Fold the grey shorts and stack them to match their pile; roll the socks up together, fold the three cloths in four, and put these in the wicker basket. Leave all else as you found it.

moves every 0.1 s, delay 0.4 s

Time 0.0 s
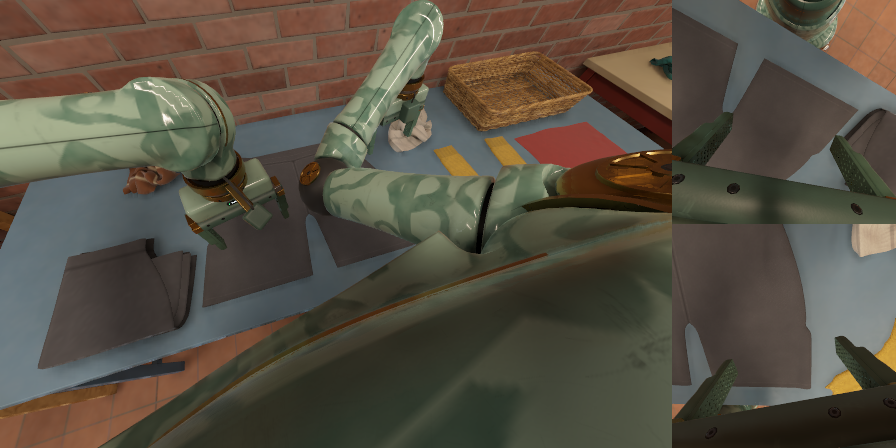C562 R532598366500600500586500551110e496572310 L462591302500600501414500448110e399525268 E468561

hold
E490493
E464477
E432457
E407441
E400437
E415447
E446466
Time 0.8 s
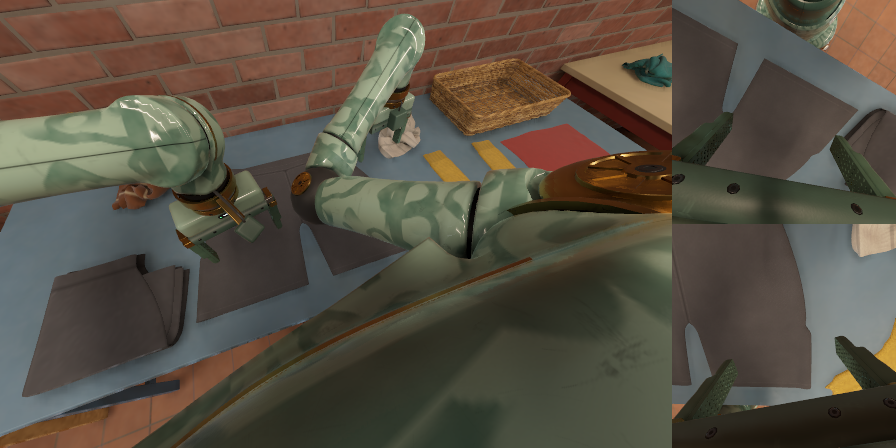C559 R522599367500600500581500558110e490573309 L457591298500600501419500442110e397526259 E464558

hold
hold
hold
hold
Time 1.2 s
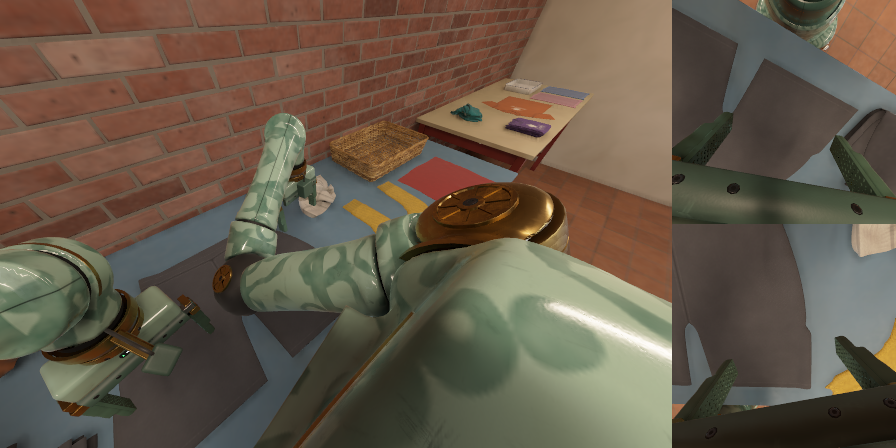C544 R467603362500600500551500586110e461577295 L435596272499600500450500414110e396530212 E440543

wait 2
E502500
E515501
E538503
E568506
E598508
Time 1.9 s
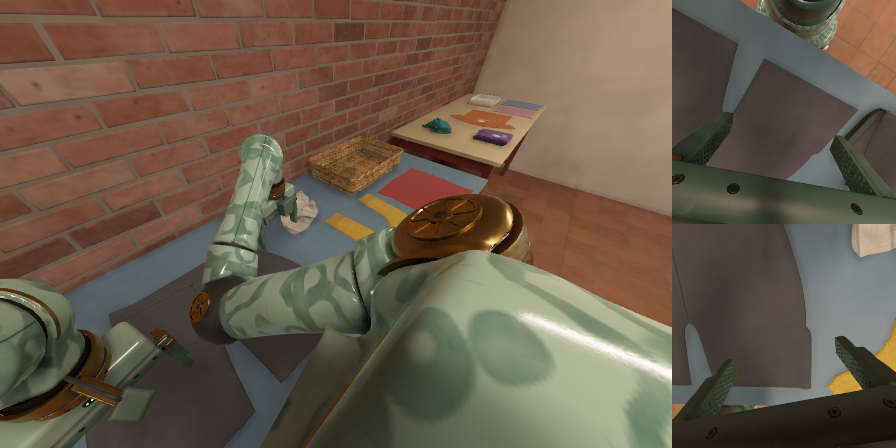C542 R462603361500600500548500588110e459577294 L434596270499600500452500412110e397530208 E438542

E624511
E644512
E657513
E665513
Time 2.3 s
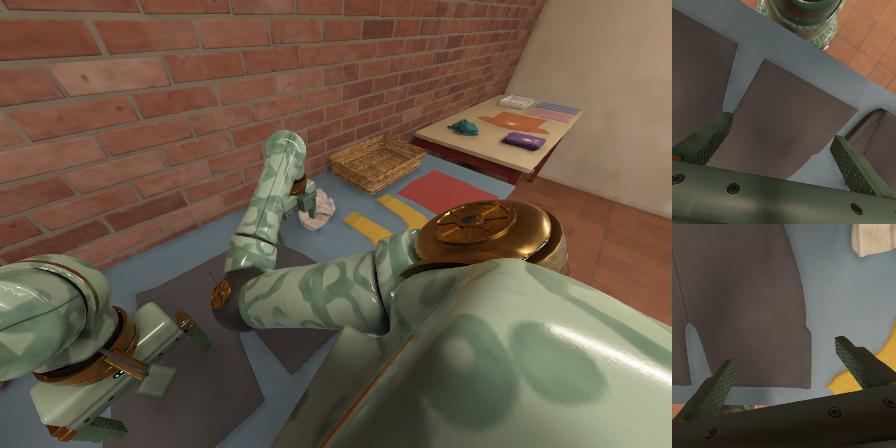C543 R480603364500600500559500581110e468577299 L439596278499600501441500419110e395530222 E446543

E663513
E653513
E636512
E613510
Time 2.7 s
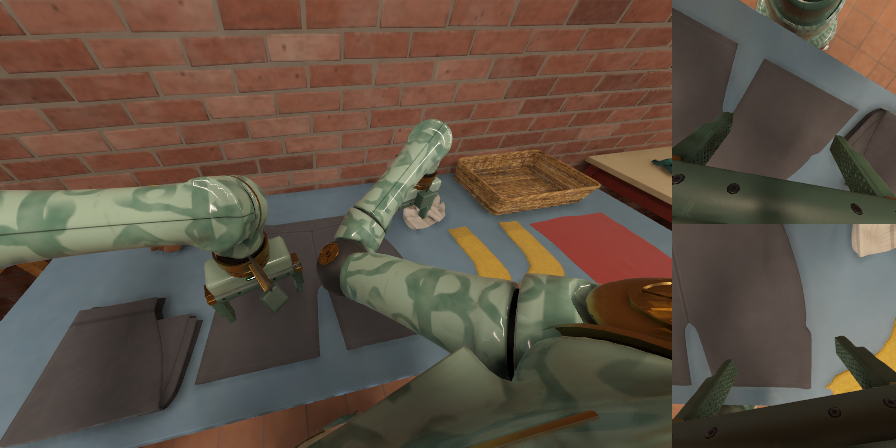C546 R555602353500600500594500535110e509576305 L474595304500600501406500465110e406529281 E479545

E584507
E552504
hold
hold
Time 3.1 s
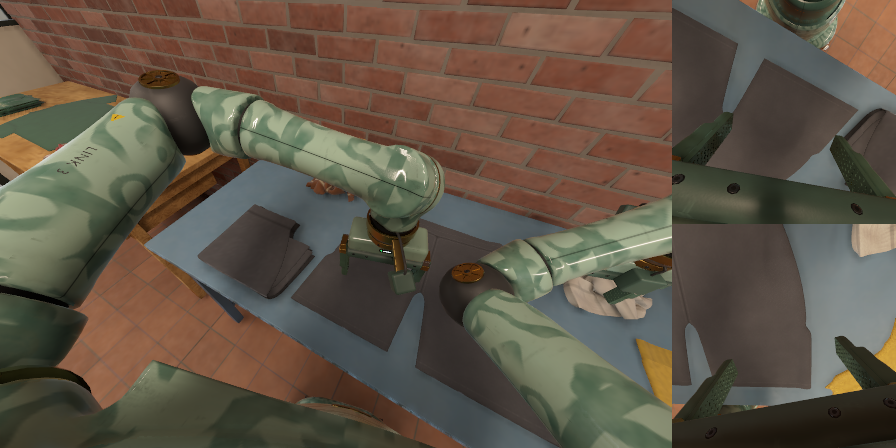C549 R618601292500600500595500468110e552575283 L524594304500600501405500531110e456529329 E518549

hold
hold
hold
hold
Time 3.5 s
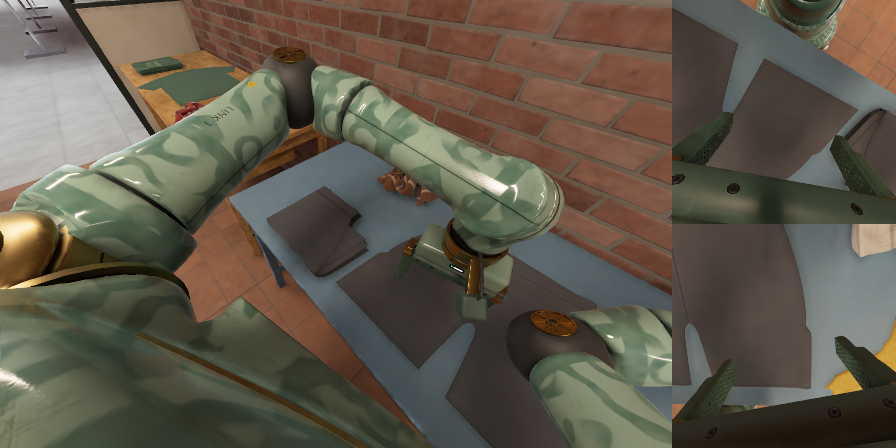C550 R630601254500600500581500442110e564575266 L543594293501600501418500558110e486528337 E535550

hold
R500503500e500504501 L500503500e501496499
R500510500e501511502 L500510500e503493499
R500519500e501520503 L500518500e505497499
R500524500e502528501 L500524500e506503499
R500528500e503534497 L500528500e507508500
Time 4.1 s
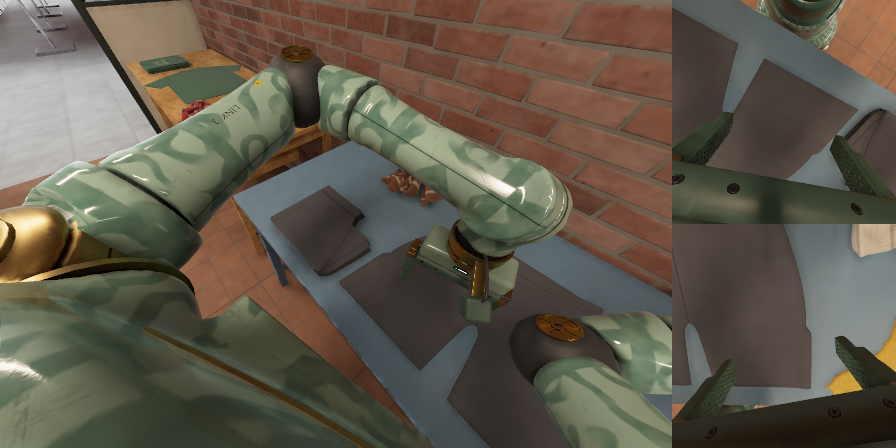C550 R630601254500600500581500441110e564575265 L543594293501600501419500558110e487528337 E535550

R500525499e503530499 L500524499e506509500
R500523500499500501500e503526502 L499521499499500500500e505509501
R500524501498500501500e503524503 L499519500e505510501
R500525501498500501500e502524504 L499519500e505510501
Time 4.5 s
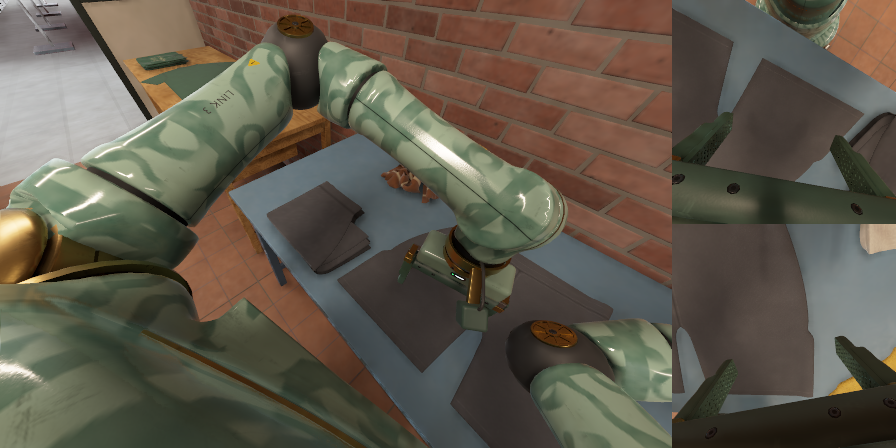C550 R628602252500600500581500441110e563575263 L542595291500600501419500558110e487520335 E535550

R500527501498500501500e502525504 L500519499e507509499
R501524500499500501500e503522506 L500517499501500500500e506506498
R501516500499500501500e503515508 L499511499e504501497
R500505500 Le502495496
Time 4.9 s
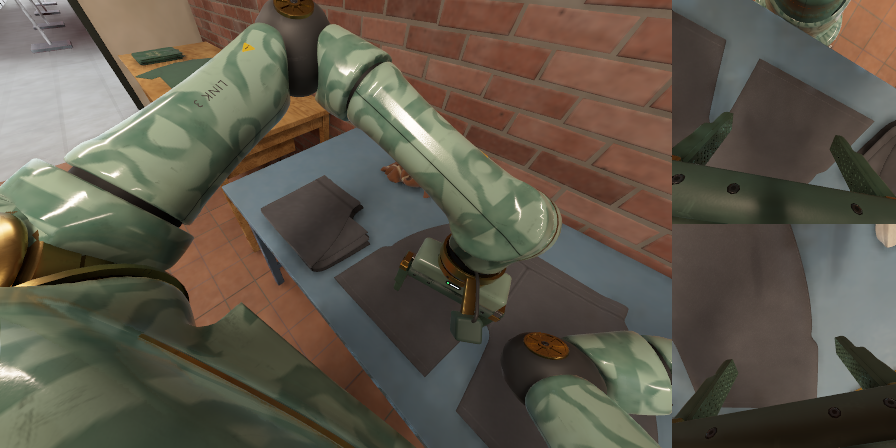C550 R627605249499600498581500441110e562579261 L540596289500600500419500558110e488515332 E535550

R499500500
L499499499
hold
hold
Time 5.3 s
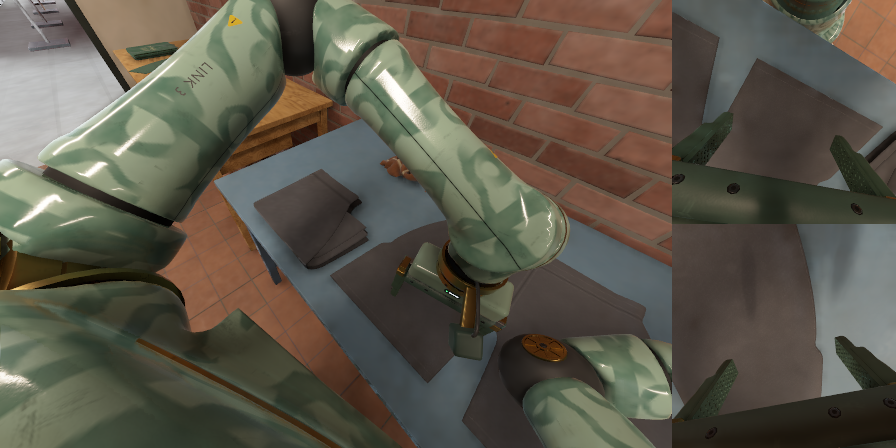C550 R625605246497600497581500441110e561579260 L538593285500600501419500558110e488509329 E535550

B500499502
B501494510
B502486523
B502477537
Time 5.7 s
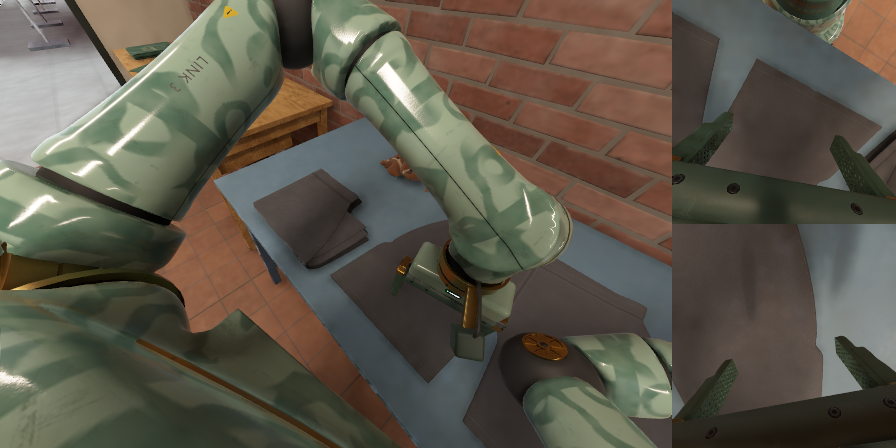C550 R625604246497600497581500441110e561579261 L538593285500600501419500558110e488507328 E535550

B503470550
B505464560
B506459568
B507457572
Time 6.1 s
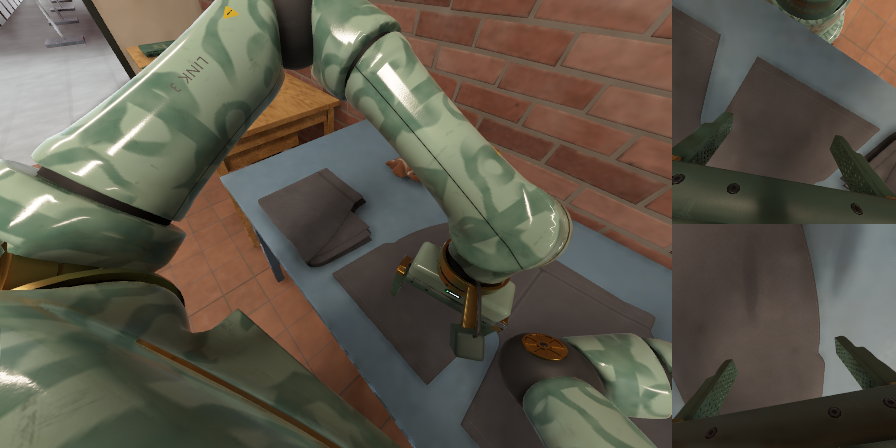C550 R625604246497600496581500441110e561579260 L538593285501600500419500558110e489507329 E535550

B507457573
B506458571
B506460566
B505464559
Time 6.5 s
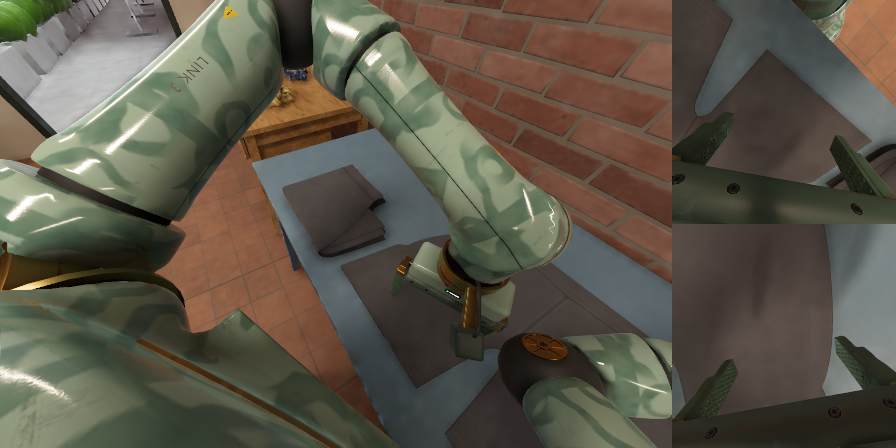C550 R625605246497600496581500441110e560579260 L538593285501600500419500558110e489507329 E535550

B504471548
B503479536
B501488522
B500496508
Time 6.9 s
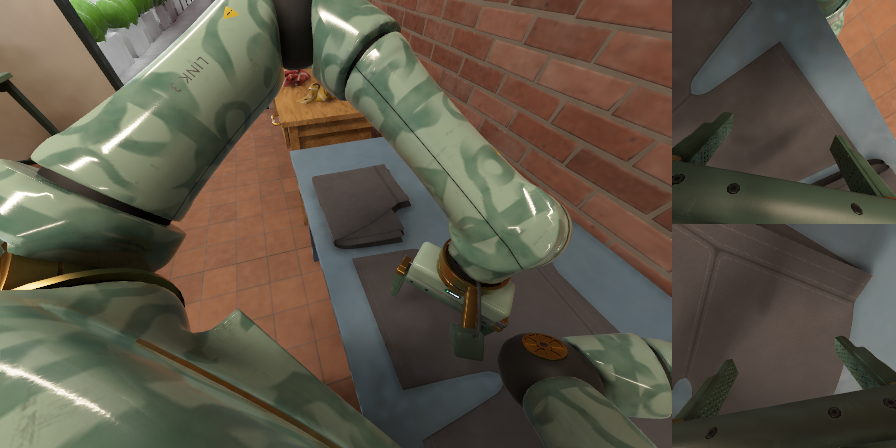C550 R625605247497600496581500441110e561579261 L537593285500600501419500558110e488507328 E535550

hold
hold
hold
hold
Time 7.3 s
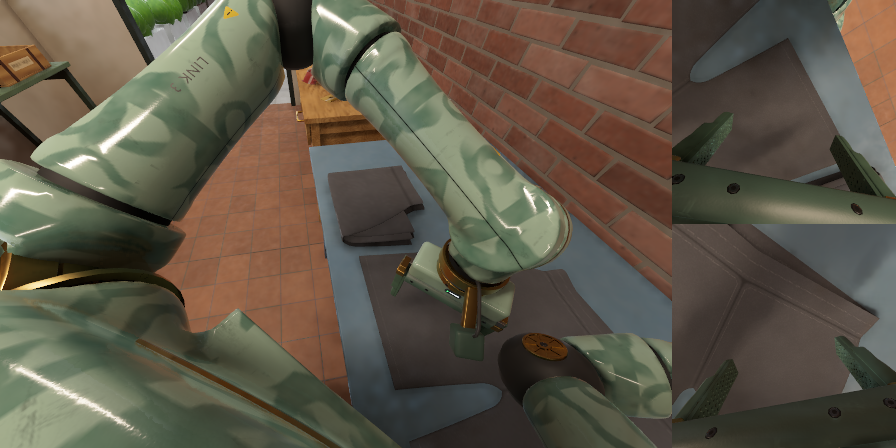C550 R625605246497600496581500441110e561579261 L537593285500600500419500558110e488507328 E535550

hold
E496500
E477502
E447505
E413509
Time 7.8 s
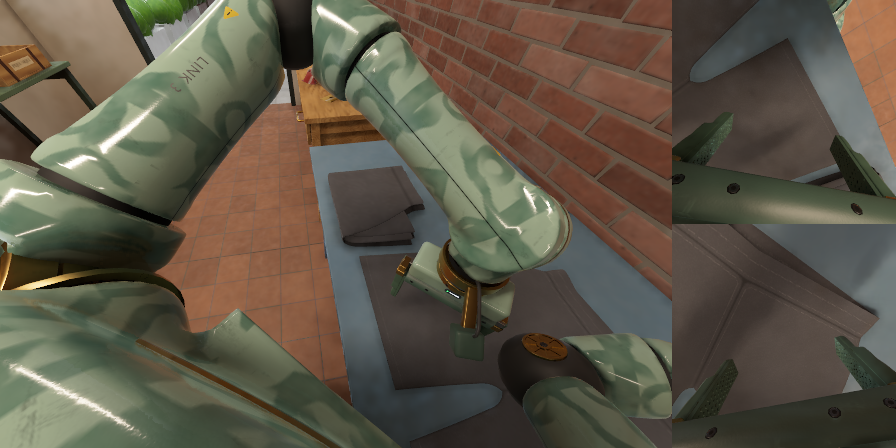C550 R625605246497600497581500441110e561579261 L538593285500600501419500558110e488507328 E535550

E385512
E370513
E372513
E390511
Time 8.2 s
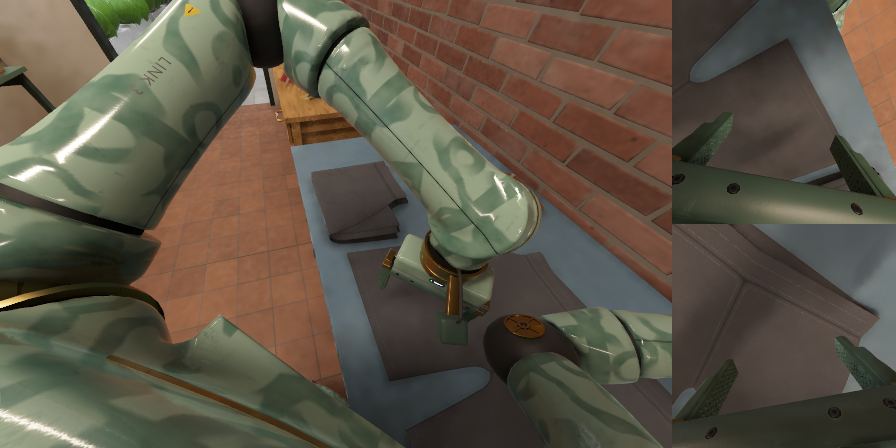C551 R620604269498600496590500457110e555579272 L528593292500600501410500543110e471507325 E525551

E422508
hold
hold
hold
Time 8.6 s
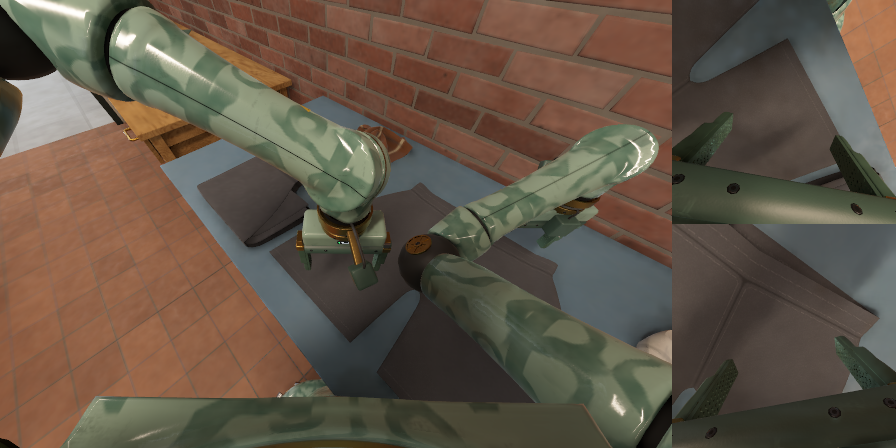C554 R590604323500600496600500504110e531578295 L498592300500600501400500496110e432506303 E497554

hold
hold
hold
hold
